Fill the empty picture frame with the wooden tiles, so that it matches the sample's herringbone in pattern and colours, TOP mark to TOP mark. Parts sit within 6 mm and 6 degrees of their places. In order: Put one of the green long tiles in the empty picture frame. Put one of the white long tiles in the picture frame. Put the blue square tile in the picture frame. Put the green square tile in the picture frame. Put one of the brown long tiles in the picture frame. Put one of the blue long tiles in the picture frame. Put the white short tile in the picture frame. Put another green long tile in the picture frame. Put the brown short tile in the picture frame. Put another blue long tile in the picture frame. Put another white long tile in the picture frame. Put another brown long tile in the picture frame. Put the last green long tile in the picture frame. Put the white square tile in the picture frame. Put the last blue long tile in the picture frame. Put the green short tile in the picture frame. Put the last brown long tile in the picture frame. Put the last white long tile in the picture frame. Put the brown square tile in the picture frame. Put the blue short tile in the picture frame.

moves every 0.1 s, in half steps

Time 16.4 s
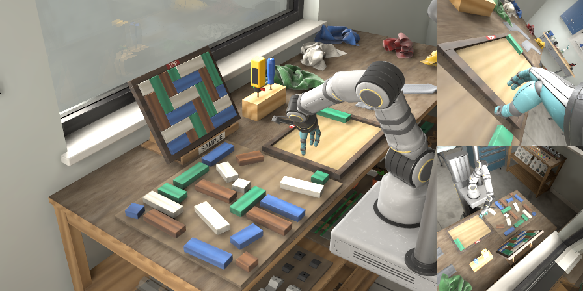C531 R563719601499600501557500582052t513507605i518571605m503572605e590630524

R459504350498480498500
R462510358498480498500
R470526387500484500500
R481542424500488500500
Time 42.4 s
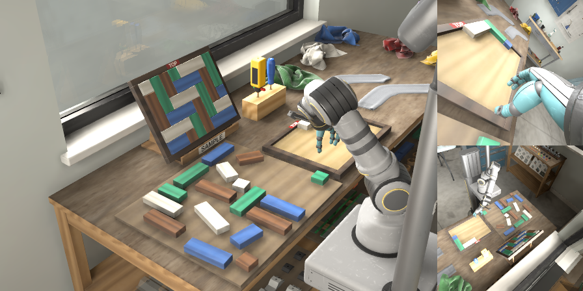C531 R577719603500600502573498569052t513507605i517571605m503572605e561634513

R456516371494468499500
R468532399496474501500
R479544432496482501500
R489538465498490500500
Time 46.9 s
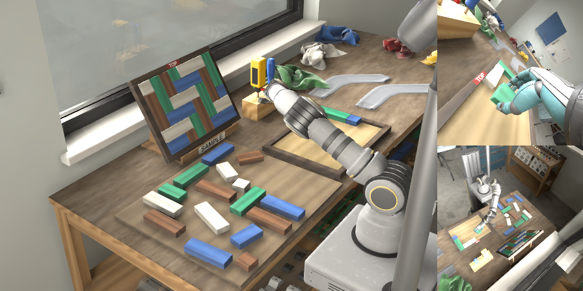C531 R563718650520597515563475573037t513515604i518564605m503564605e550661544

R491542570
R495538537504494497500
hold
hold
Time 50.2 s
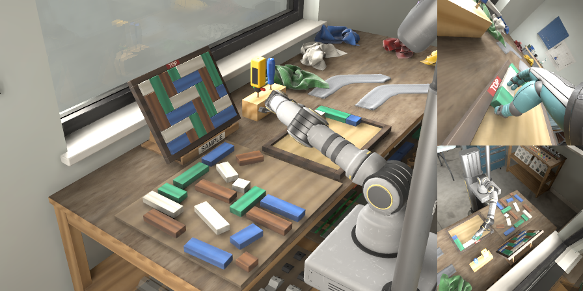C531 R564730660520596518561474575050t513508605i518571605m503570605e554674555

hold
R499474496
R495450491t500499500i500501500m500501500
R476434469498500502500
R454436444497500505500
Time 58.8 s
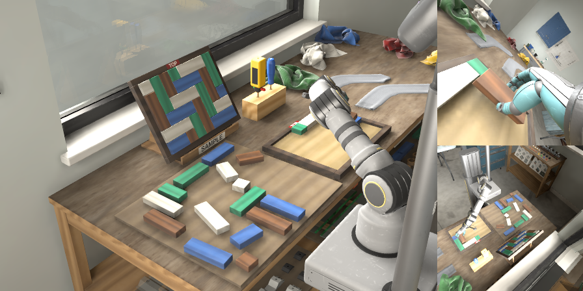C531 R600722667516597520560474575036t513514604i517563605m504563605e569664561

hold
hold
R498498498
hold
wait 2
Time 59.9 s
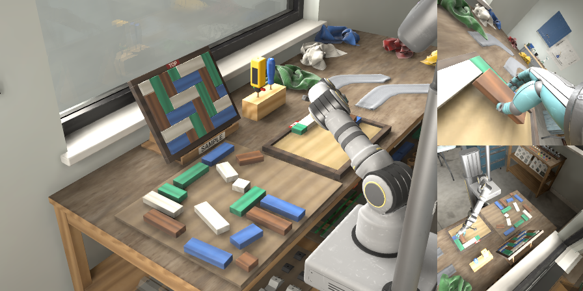C531 R599726667516597520561475575036t513514604i517563605m504563605e569665562

R495528505
R494520503t501511499i500494499m500496500
R496512503t500504500i500498500m500499500
R498508502t500499500i500501500m500501500
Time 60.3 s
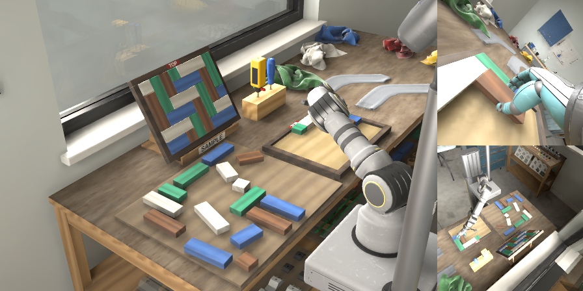C531 R599730668515597520561475575037t513513605i517563605m504563605e568668563

R500504502t500499500i500501500
R503500504t500498500i500502500m500502500
R507498507t500498500i500502500m500503500
R510498511t500495500i500506500m500505500
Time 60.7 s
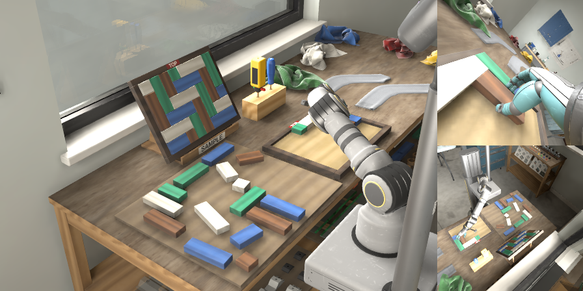C531 R599730668515597520561475575042t513511605i518565605m504566605e569668563

R510498513t500496500
R512498512t500498500m500503500
hold
R505500505m500501500
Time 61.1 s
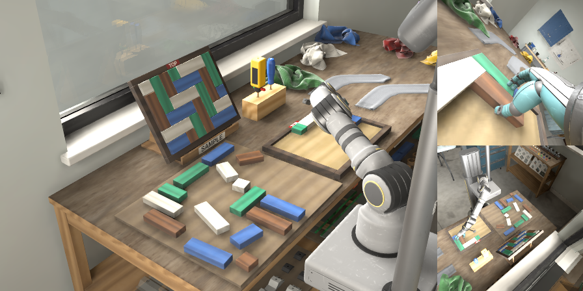C531 R601730670515597520561475575050t513508605i518570605m504570605e571670564

hold
hold
hold
R498472498t500501500
R489448493500498500500i500501500m500501500
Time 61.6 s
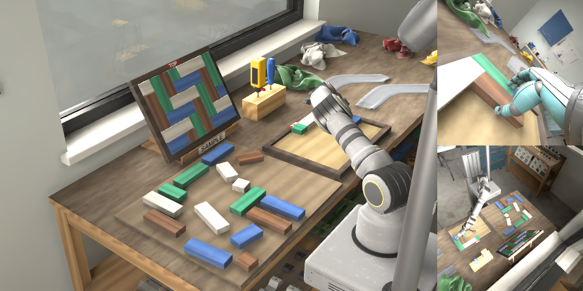C531 R601730671515597520561475575051t513507605i518570605m504570605e571670565

R459434479498488500500
R424438464496478503500t500499500m500501500
R390458451494466503500t500499500
R371476443493458505500
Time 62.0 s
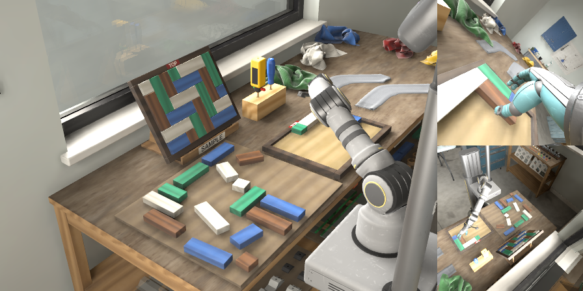C531 R592720666512597520554477581051t513507605i518571605m504571605e568660559

R362490438490454503500
R358496435490450503500
R356498435490450503500
R356500435488448504500
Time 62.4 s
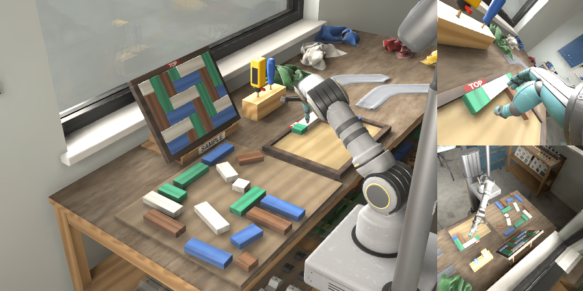C531 R570719657506598518532481593052t513507605i518571605m504571605e565651549

R358500437488448502500
R363498440490446501500
R367498442490446501500
R371498443490446501500
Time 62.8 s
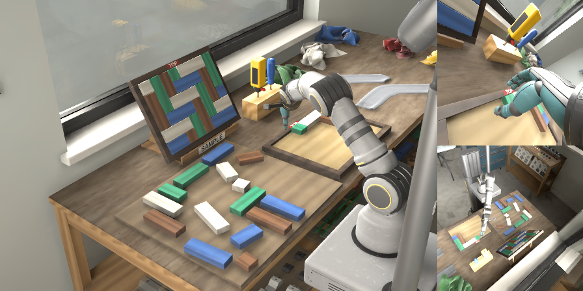C531 R548719647501599513504487599052t513507605i518571605m504571605e565645544

R375498445492446499500
R380498448492446499500
R384498449492444499500
R386498451492446499500
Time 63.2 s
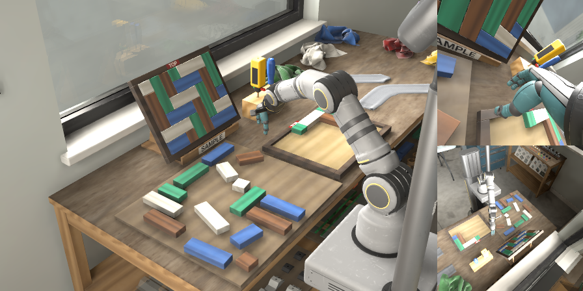C531 R529719638498600508475491596052t513507605i518571605m504571605e568643544

R390498453492446499500
R393498454494446499500
R397498456494446497500
R397498456494446497500
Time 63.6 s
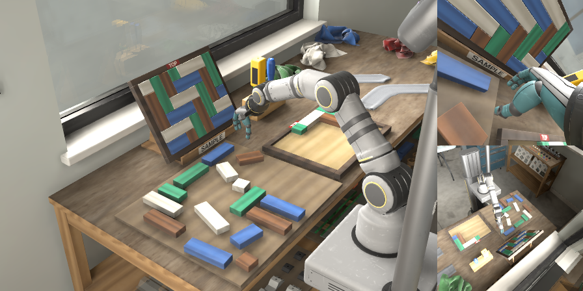C531 R512719631498600504448496585052t513507605i518571605m504571605e569645547

R399500455494446497500
R403508459495448497500
R423528466496458499500
R446544477498470498500
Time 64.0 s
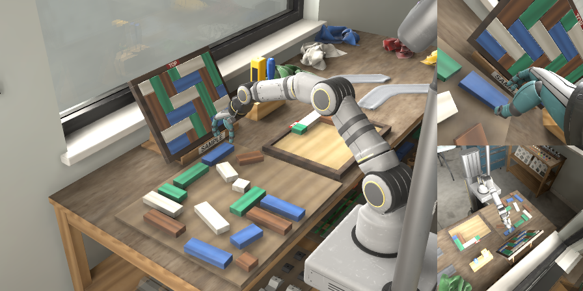C531 R496720624500600501426499568052t513507605i518571605m504571605e568651552

R470542488
hold
hold
hold
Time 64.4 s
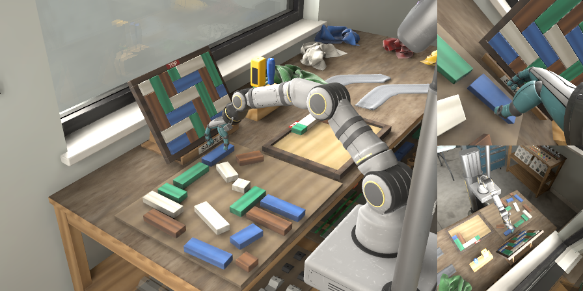C531 R493726622500600500422500562052t513507605i518571605m504571605e566655554

hold
hold
hold
R502500500
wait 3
R502512500
R502524498
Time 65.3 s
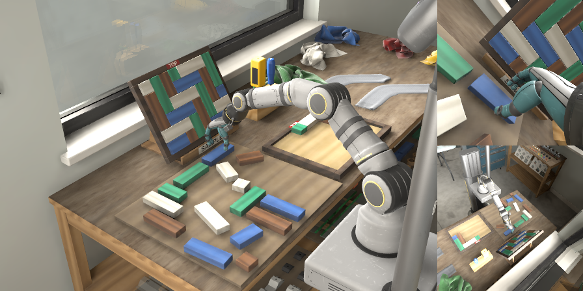C531 R493726622500600500422500562052t513507605i518571605m504571605e566655554

R502536498
R502536498t500502500i500497500m500497500
R500528500t500508500i500492500m500492500
Rt500511500i500489500m500489500
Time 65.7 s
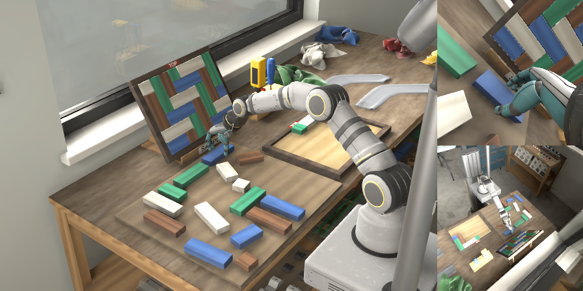C531 R493732622500600500422500562047t513509605i518568605m504568605e566656555

Rt500503500i500498500m500499500
Rt500506499i500497499m500499499
R502502500t501511498i500494499m500498499
Rt501513498i500492499m500496499
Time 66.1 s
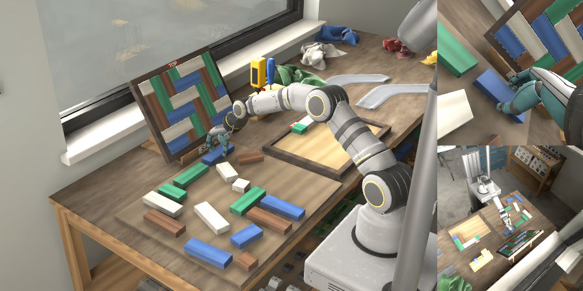C531 R493732622500600500422500562037t513515604i518564605m504565605e565657555

Rt501513498i500491499m500494500
Ri500490498m500494499
R500496500t501513498
R500474500
R504446501
R522416511500500502500
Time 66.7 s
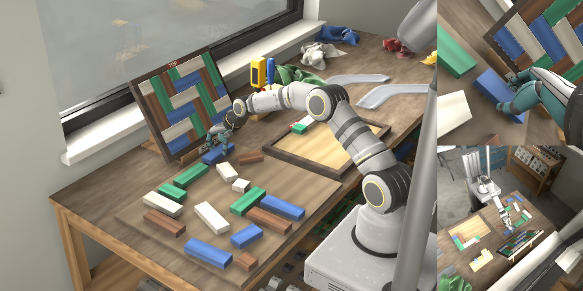C531 R493730622500600500422500562036t513514604i518563605m504564605e566656555

R549404519503500504500
R586424535505500505500
R615454547505500507500
R635480554507500509500
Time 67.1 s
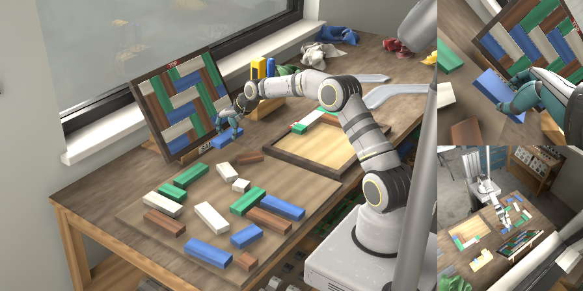C531 R503718626498600502422497562036t513514605i518563605m504564605e575648554

R643492557507500509500
R647498558507500509500
R647500558507500509500
R647500558507500509500
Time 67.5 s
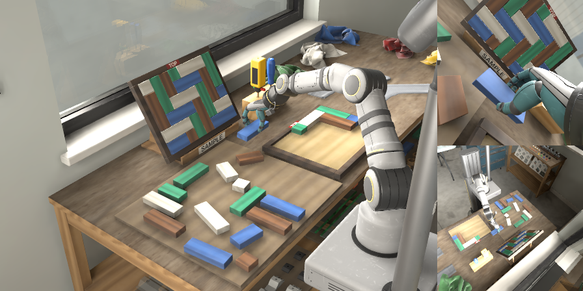C531 R526717636493600506422490562036t513514605i518563605m504564605e590646556

R647500558508500511500
R647498558508502511500
R647498558508502511500
R645498559509502509500
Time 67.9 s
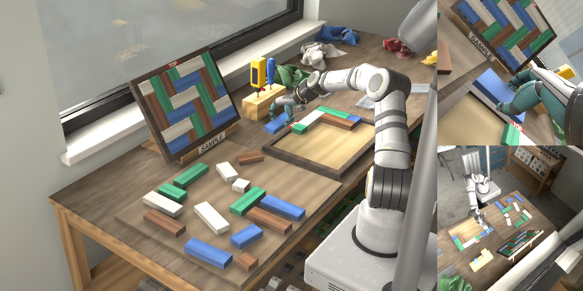C531 R548717645487599511423483562036t513514605i518563605m504564605e606649558

R645500559507500509500
R645502559509500509500
R641508557507500509500
R613524543507500507500
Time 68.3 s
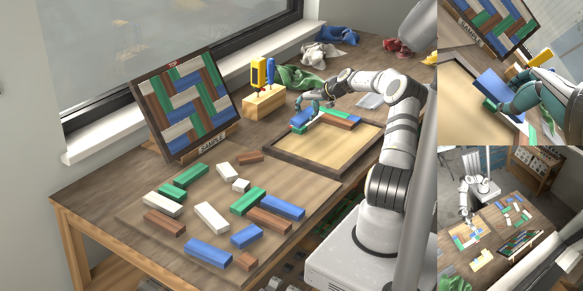C531 R571717654482597515424477561036t513514605i518563605m504564605e618656560

R579540529505502505500
R541538517
R517524508
hold
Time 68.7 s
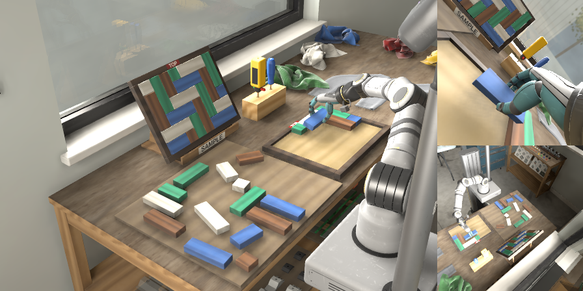C531 R581722658480596517425474561036t513514605i518563605m504564605e622663562

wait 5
R498498500
hold
hold
R496514501
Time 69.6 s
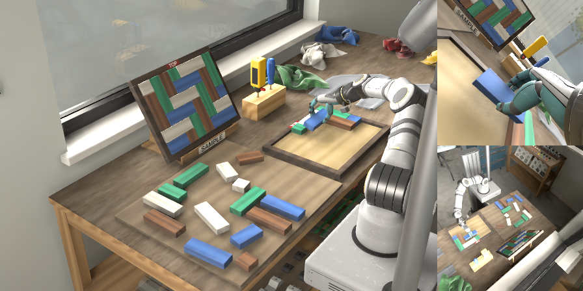C531 R581723658480596517425474561036t513514605i518563605m504564605e622663562

R496530501502500498500
R496540503
R501538504
R503528504
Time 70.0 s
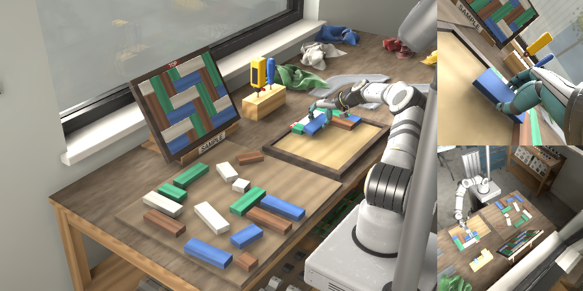C531 R580728659481596518425474561036t513514605i518563605m504564605e623665563

R503520506t501511498i499494499m500496499
R501514504t500504500i500498500m500499500
Rt500499500i500501500m500501500
Rt500499500i500501500
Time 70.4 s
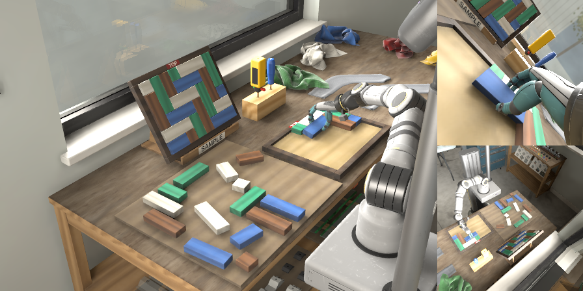C531 R581730659481596518425474561039t513513605i518564605m504565605e623667564

R497500505t500498500i500502500m500502500
R493500507t500498500i500502500m500503500
R487498508t500495500i500505500m500505500
R487500510
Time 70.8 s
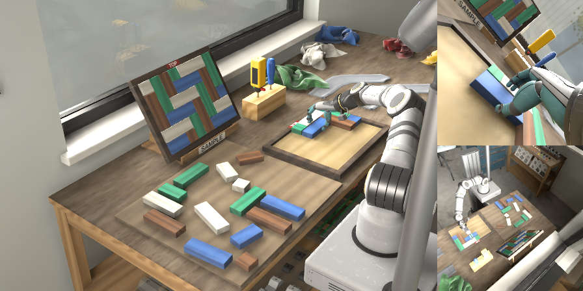C531 R580730660481597518425474561046t513509605i518568605m504568605e622668564

R487498510t500498500m500503500
R489500508i500502500
hold
hold
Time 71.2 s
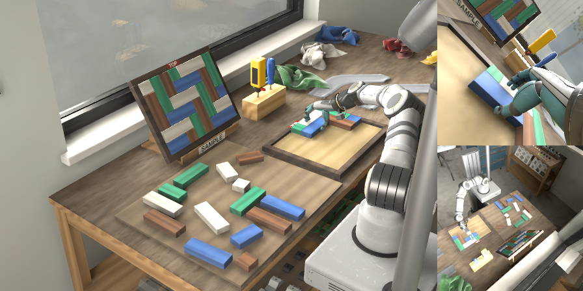C531 R578730661481597518425474561051t513507605i518570605m504570605e620669565

hold
R500476498
R497452494500498500500t499500500i500501500m500501500
R477436477500490498500
R449436455499480494500m500501500
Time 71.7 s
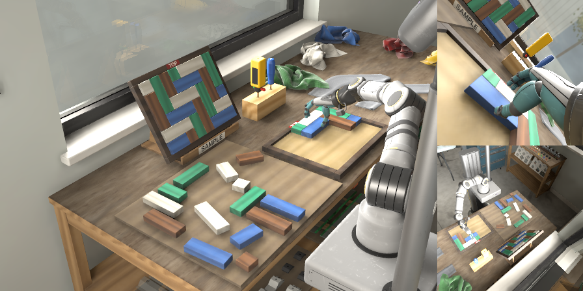C531 R578725660481597518424474560051t512507605i518571605m503571605e620666564

R420454432499470492500
R402474419499462490500
R391490410498458488500t501500500
R386496407498456488500e479470491
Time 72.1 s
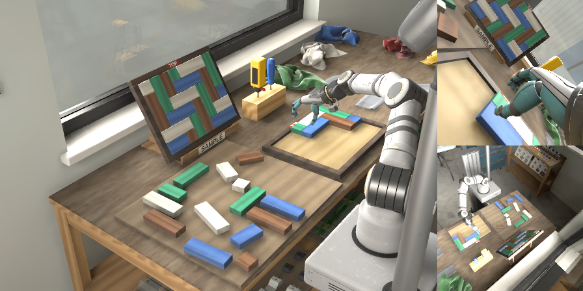C531 R564719649483597514414478546052t512507605i518571605m503571605e618657561

R384498405498454488500
R384498405500454488500
R384498405500454488500
R384500405502456488500
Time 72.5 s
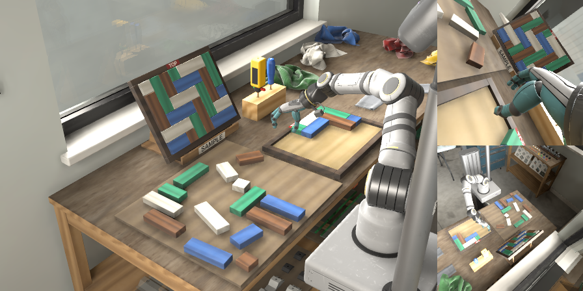C531 R547719634486599510404484523052t513507605i518571605m503571605e613653560

R384500405502456488500
R384500405505456489500
R386498407505454489500
R386498405505454489500
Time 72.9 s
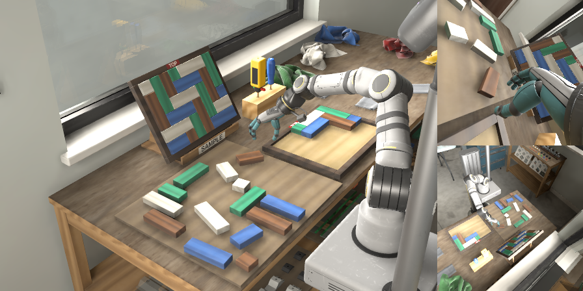C531 R529719619490599510400490499052t513507605i518571605m503571605e605651560

R386498405505456489500
R386500405507456491500
R386504407507456491500
R393512412507458493500
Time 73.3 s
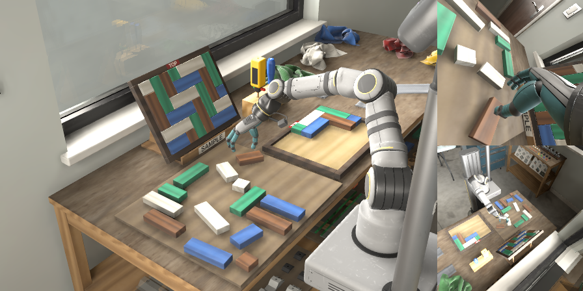C531 R511719605493599511403496475052t513507605i518571605m503571605e595650560

R418530431505468493500
R445544453503478495500
R472540476
hold
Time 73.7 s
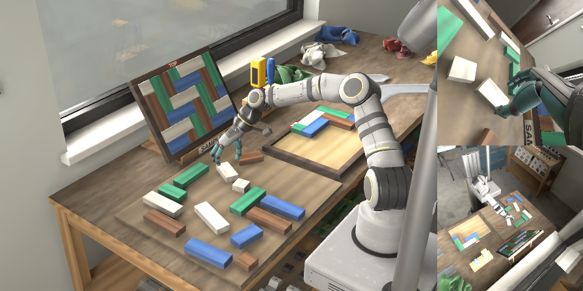C531 R500725596495599512408500461052t513507605i518571605m503571605e587653561

hold
hold
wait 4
R502500502
hold
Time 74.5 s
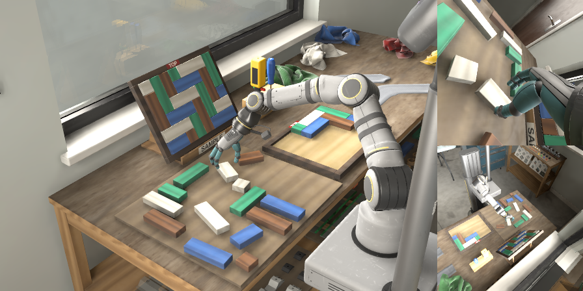C531 R500726595495599513408500461052t513507605i518571605m503571605e587654562

hold
hold
R502512500
R502524500
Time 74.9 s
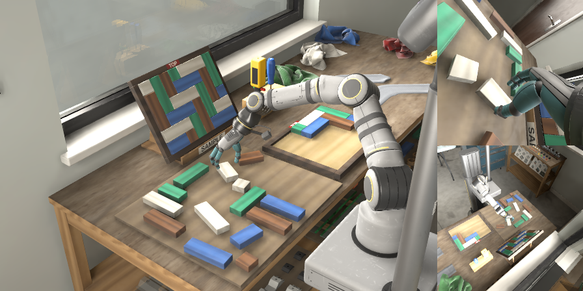C531 R500727595495599512408500461052t513507605i518571605m503571605e587654562

R502534500
R502536500t500502500i500497500m500497500
R500528500t500508500i500491500m500492500
Rt500511500i500489500m500489500
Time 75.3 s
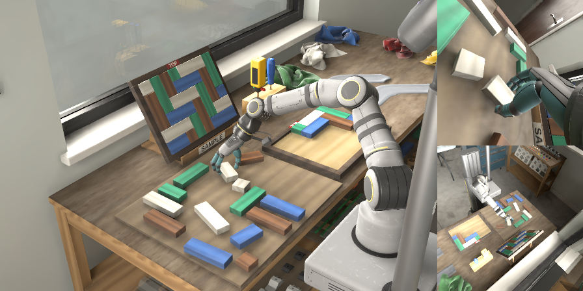C531 R500732595495599512408500461043t513511605i518566605m504566605e587656563

R500508500t500510500i500495500m500495500
Rt500498500i499500500m500498500
Rt500504499i500497499
Rt500509498i500493499m500497499
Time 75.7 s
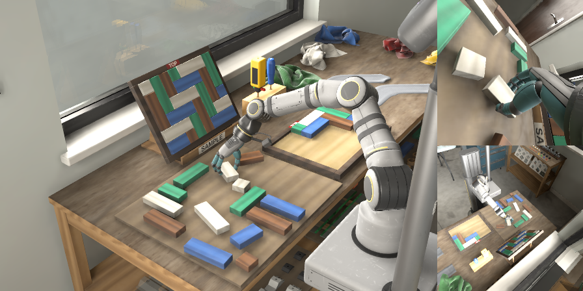C531 R500733595495599513408500461038t513513604i518563605m503564605e586656563

Rt501515498i500491499m500496499
hold
R500494502t501514498i499491499m500495499
R500474500m500494499
R502448502i500490498
R517420510500504502500
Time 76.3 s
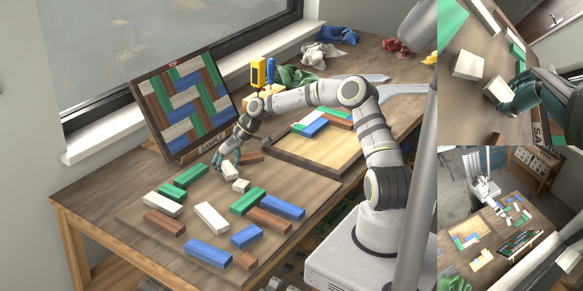C531 R500730595495599512408500461036t513514605i517563605m503563605e587655562

R539404521501508504500
R572422539499518504500
R600452553497526506500
R620480562497532506500
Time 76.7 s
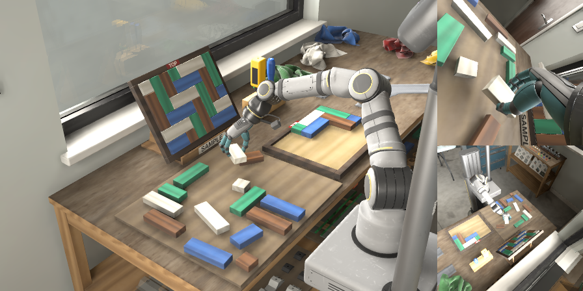C531 R509717600493599513405498468036t513514605i518562605m503563605e594648559

R631494569497534508500
R633498568497534508500
R633500568497534508500
R633500568499534508500
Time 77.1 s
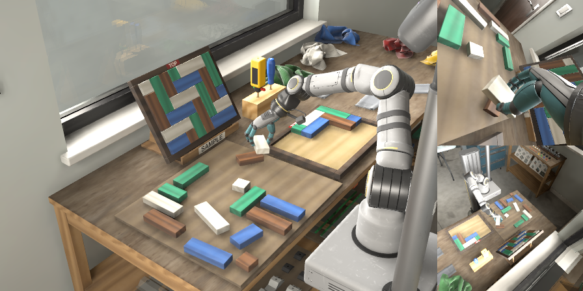C531 R529717611491599513401493486036t513514605i518562605m503563605e607646556

R633500568499534508500
R633500568499534508500
R633500570499534508500
R633500570501534508500
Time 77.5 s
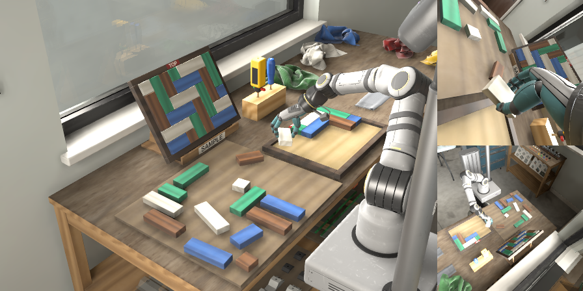C531 R550717621489598514401488504036t513514605i518562605m503563605e618647553

R633500568501534508500
R633502568501534508500
R633500568501534508500
R633500568503536508500
